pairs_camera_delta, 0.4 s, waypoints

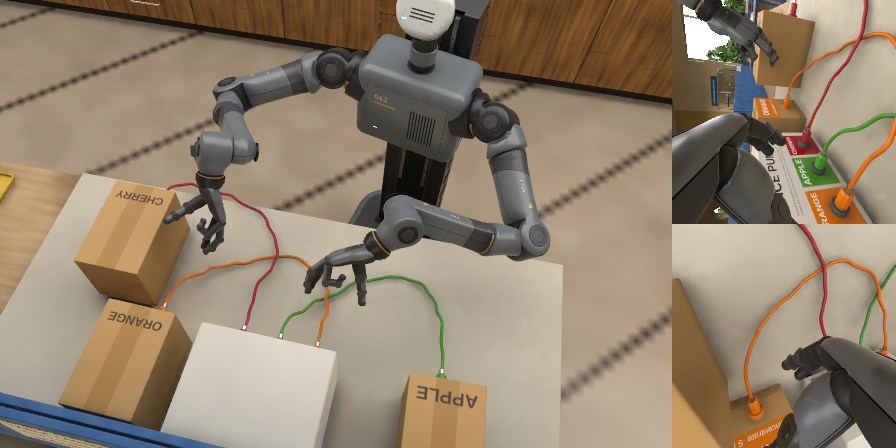R -347 22 1357, -69 72 4, 60 55 58, 96, tips 16 -13 122, 29 106 123, 6 107 124, -13 40 66. L 0 153 1276, -23 94 27, 96 26 -10, 96, tips 17 13 122, 29 -106 123, 6 -107 125, -13 -40 67. Base. Camera 1359, 0 -54 -84

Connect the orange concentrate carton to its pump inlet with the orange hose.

done
